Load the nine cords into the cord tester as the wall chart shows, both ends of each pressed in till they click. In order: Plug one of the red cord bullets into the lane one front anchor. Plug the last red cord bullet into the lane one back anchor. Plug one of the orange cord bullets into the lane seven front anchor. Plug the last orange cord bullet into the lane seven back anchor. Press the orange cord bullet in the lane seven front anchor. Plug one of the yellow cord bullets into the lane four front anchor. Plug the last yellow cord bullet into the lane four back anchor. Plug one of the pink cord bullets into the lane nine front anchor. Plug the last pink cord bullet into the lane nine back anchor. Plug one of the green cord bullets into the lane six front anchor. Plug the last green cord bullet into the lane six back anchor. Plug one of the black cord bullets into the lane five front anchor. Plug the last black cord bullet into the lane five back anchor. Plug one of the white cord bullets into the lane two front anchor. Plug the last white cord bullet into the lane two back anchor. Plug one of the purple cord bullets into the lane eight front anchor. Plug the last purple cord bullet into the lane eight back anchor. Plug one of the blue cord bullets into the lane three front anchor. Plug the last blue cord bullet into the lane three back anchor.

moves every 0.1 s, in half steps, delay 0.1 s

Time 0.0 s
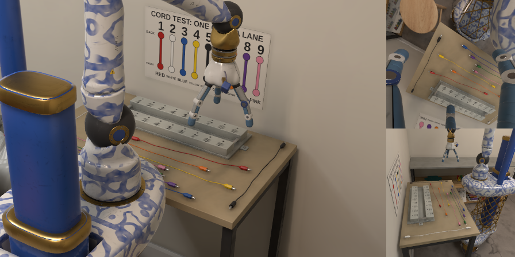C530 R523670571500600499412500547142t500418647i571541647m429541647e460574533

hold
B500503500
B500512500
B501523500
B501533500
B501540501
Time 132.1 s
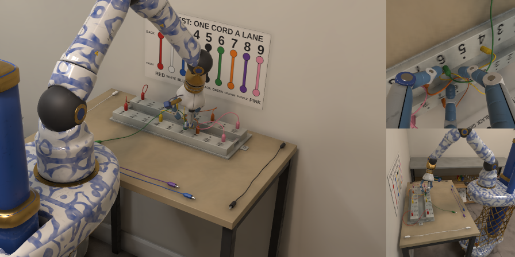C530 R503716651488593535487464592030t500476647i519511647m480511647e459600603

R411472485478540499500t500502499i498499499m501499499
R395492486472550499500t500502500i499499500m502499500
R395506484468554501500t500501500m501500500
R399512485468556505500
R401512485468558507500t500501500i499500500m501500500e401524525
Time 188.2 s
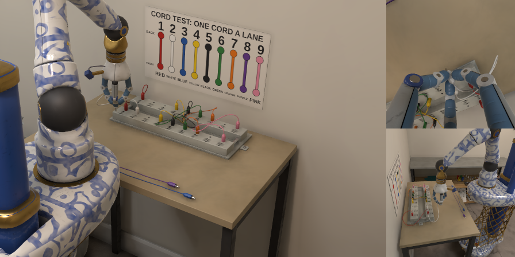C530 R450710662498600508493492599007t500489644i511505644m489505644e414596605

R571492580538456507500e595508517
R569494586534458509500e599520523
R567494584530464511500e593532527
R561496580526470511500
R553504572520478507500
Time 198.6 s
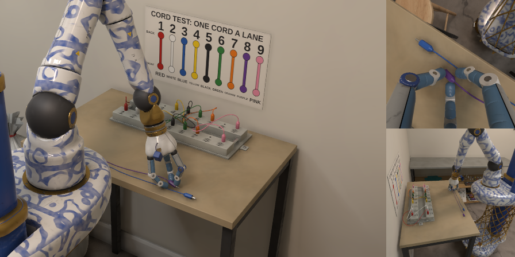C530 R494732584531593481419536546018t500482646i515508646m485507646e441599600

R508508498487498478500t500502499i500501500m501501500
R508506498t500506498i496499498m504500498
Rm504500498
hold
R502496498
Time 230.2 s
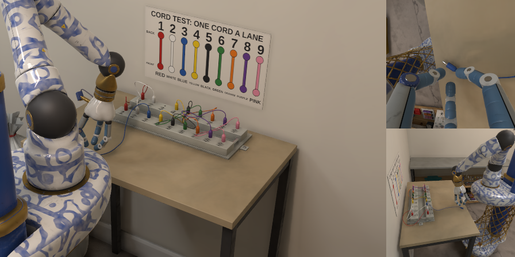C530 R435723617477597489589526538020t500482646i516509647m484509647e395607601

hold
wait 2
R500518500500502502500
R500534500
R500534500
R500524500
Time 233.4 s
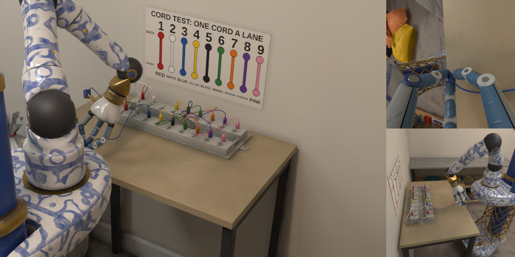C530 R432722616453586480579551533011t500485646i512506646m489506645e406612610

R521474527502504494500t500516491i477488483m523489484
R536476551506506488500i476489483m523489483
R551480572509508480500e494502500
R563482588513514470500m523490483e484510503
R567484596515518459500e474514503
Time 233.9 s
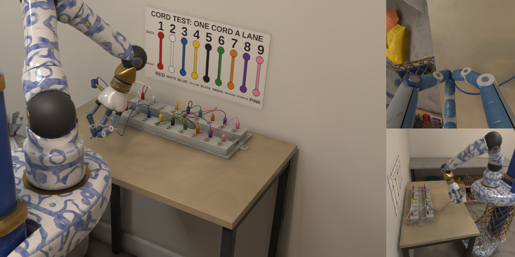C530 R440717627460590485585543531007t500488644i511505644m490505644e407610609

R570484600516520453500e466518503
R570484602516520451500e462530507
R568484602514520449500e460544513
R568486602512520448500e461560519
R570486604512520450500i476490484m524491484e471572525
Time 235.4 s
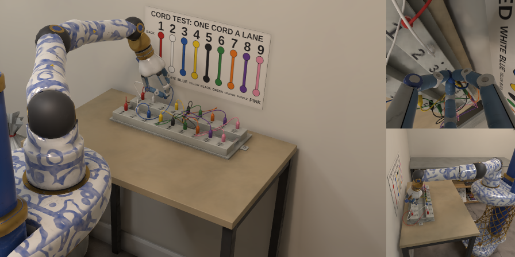C530 R486716691543590503590457500007t500489644i511505644m490505644e410648625

hold
hold
R498504500
R498508500498500498500
R498508500
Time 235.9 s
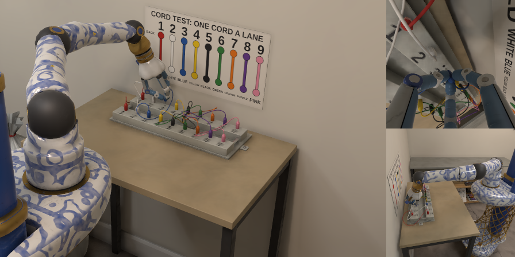C530 R486718691543590504590457500007t500489644i511506644m490506644e410649625

R500508500
R500510500t500511494i474491482
R500512500
R500508500
hold
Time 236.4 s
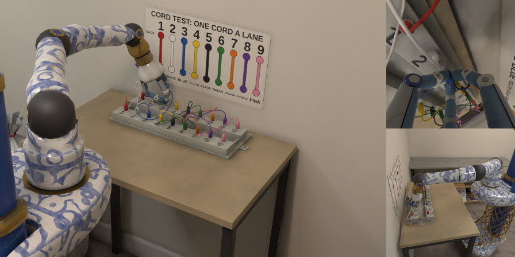C530 R485720691544590503590456500007t500489644i511506644m490506644e410651625

hold
R500510500
R500518500
R500524500t500510495i475492483m525493484
R500524498
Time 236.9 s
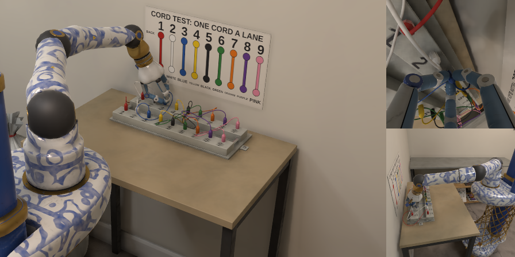C530 R485722691544590503590456500007t500489644i511506644m490506644e410651625

R500522500
Rt500508496m525491483
hold
hold
R500506500t500504498i486495493m514495493
R500502500500500500500t500500499i499500500m501500500e496506500
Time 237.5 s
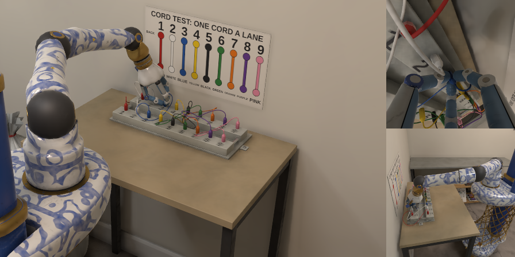C530 R485723691544590503590456500007t500490643i511507644m490507644e410652625

R500502500t500499500i501500500m499500500
Rt500499500i501501500m499501500
Rt500498500i501501499
Rt500497500i502501500m499501500
Rt500491502i506503501m494503501
Rt500491502i507503502m492504501
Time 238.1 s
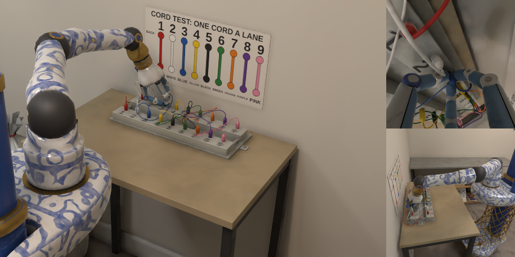C530 R485723691544590503590456500013t500488643i513509644m488509645e409653625

Rt500490503i505502502m493503501
Rt500490503i503501501m496501501
Rt500489504
R500500500t500488504
R498486500t500487504
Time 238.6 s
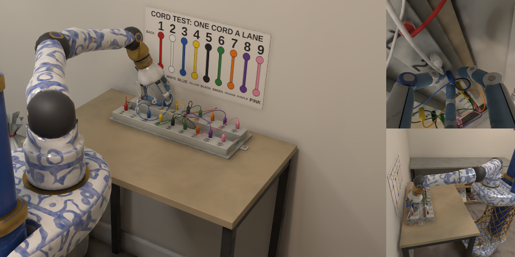C530 R485723691544590503590456500026t500482644i520512646m480512646e409653625

R498470500t500487504
R500448498500500502500t500492503
R498430492500500506500t500499500i504502500m496502500
R483420475498500510500t500497498i509505500m492505500e486442486
R466418453499500516500t500492498i513507500m487507500e467430477
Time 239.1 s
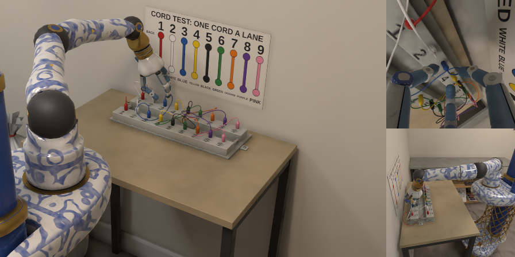C530 R485712690542591503591458500037t500469649i520512646m479512646e409646624

R448428430497500522500t500487499i515509500m485509500e455420466
R437442412497500526500t500484500i516509500m484509500e448416456
R429456404497500528500t500486500i514508500m486508500
R427462403495500528500
R427466403493500528500e466428443
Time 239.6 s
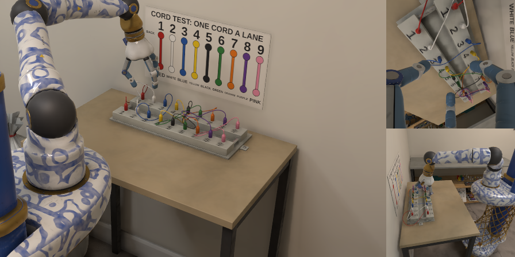C530 R470695671524597503597476501078t500452647i541523646m459523647e397624614

R431468406495502526500e470438443
R439472418495502520500e474448445
R450476430495500516500e478458451
R460482447496500512500
R473488463
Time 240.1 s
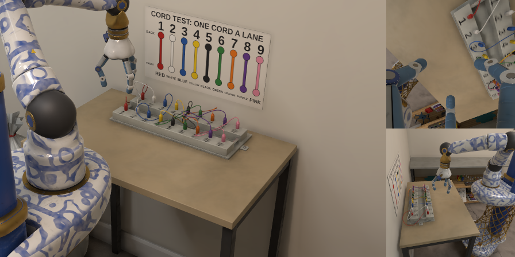C530 R453687648503600501600497501088t500448647i545526646m455526647e388607598

R485492481496500502500
hold
R500500500
hold
hold
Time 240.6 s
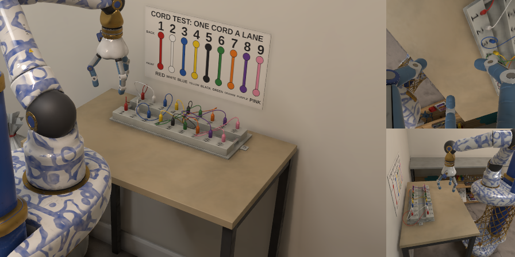C530 R449685643501600500600499501088t500448647i545526646m455526647e386604594

hold
hold
hold
hold
hold
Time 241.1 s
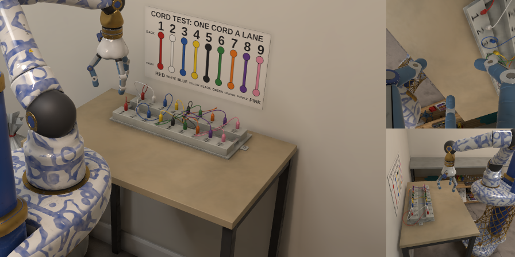C530 R449685643501600499600499501088t500448647i545526646m455526647e386604594

hold
hold
hold
hold
hold
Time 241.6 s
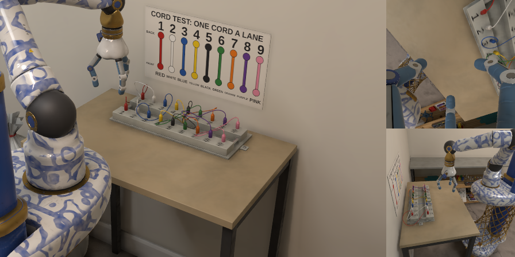C530 R449685643501600499600499501088t500448647i545526646m455526647e386604594

done
